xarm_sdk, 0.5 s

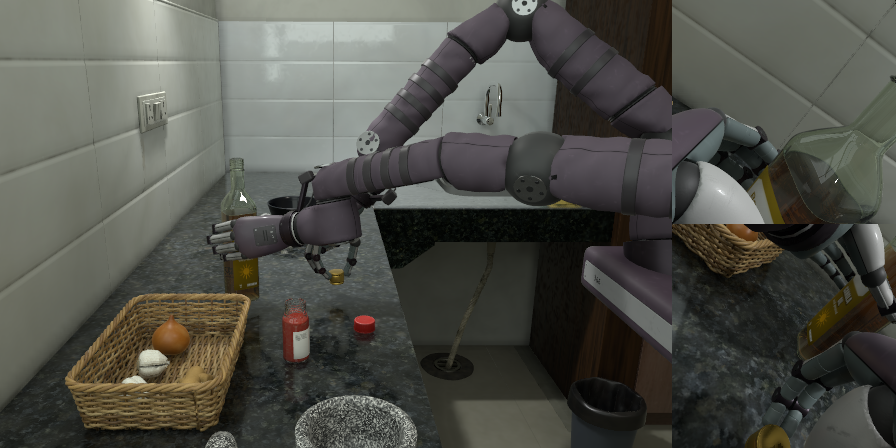R 632 -334 58, -1 2 -100, 98 19 -1, 24, tips 15 20 139, 23 58 141, 6 59 141, -9 35 60, -22 34 54. L 824 -333 142, 43 -84 -33, -89 -46 0, 60, tips 15 -5 140, 21 -79 141, 4 -81 141, -12 -79 136, -28 -81 121. Camera 642 752 467, -1 -96 -27, -100 1 0
right.set_servo_cartesian([631.9, -334.3, 57.7, -179.6, -1.0, 101.1])
right.set_gripper_position(176)
right.move_thumb(15.0, 19.7, 139.4)
right.move_index(23.2, 58.1, 140.8)
right.move_middle(5.6, 58.6, 140.8)
right.move_ring(-9.2, 34.6, 60.1)
right.move_little(-22.0, 33.7, 54.1)
left.set_servo_cartesian([824.1, -332.9, 142.4, -179.9, -71.0, -63.0])
left.set_gripper_position(447)
left.move_thumb(15.4, -4.7, 139.6)
left.move_index(20.9, -78.5, 141.1)
left.move_middle(4.2, -80.9, 140.7)
left.move_ring(-12.4, -79.3, 136.1)
left.move_little(-27.7, -80.9, 121.0)

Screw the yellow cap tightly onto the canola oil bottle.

right.set_servo_cartesian([653.5, -359.7, 181.3, -176.3, -5.0, 105.9])
right.set_gripper_position(64)
right.move_thumb(17.0, 47.0, 131.4)
right.move_index(21.5, 43.9, 134.7)
right.move_middle(5.5, 43.7, 133.8)
right.move_ring(-9.2, 36.7, 57.6)
right.move_little(-23.0, 35.5, 52.2)
left.set_servo_cartesian([823.5, -333.5, 142.2, -180.0, -70.9, -62.9])
left.set_gripper_position(299)
left.move_thumb(17.4, -41.4, 133.7)
left.move_index(19.9, -57.4, 136.0)
left.move_middle(4.2, -66.7, 137.4)
left.move_ring(-12.4, -74.3, 134.8)
left.move_little(-27.7, -75.6, 121.0)
